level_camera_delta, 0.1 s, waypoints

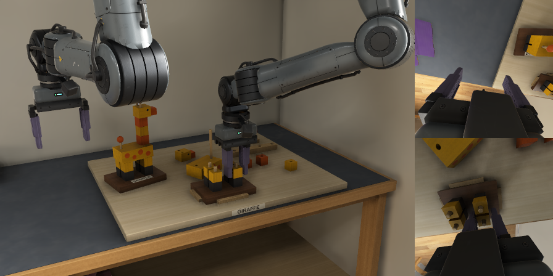R 61 445 1036, 0 100 0, 91 0 41, 34. L -336 322 954, 0 100 0, 90 0 44, 94. Base. Camera 522, -1 33 95, 100 2 0

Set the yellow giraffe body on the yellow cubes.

R500485500 L500500500 B500500500
